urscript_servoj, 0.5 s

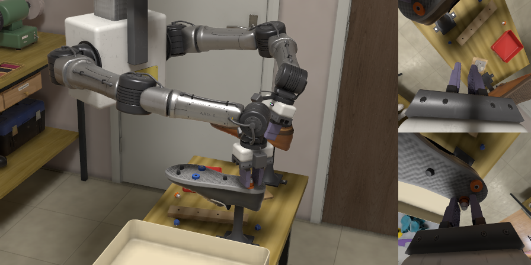R joints 95 10 -103 42 102 -86 -127, 708 -126 223, 0 0 -100, 37 93 0, 24. L joints 101 19 -103 68 123 -76 -66, 620 50 272, -12 -34 -93, -94 34 0, 18. Torso joints 309. Base. Camera 1585 -1257 1004, -63 66 -42, 72 70 3
servoj([1.6592, 0.1702, -1.7955, 0.7284, 1.7858, -1.4944, -2.2176]) # right
rq_move(190) # right
servoj([1.7713, 0.3302, -1.8037, 1.1894, 2.1412, -1.3252, -1.1435]) # left
rq_move(206) # left
set_torso([0.309])
set_base([0.000, 0.000, 0.0000])

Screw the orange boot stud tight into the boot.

servoj([1.6529, 0.1739, -1.7774, 0.7339, 1.7685, -1.4993, -2.3862]) # right
rq_move(255) # right
set_base([0.000, 0.000, 0.0004])
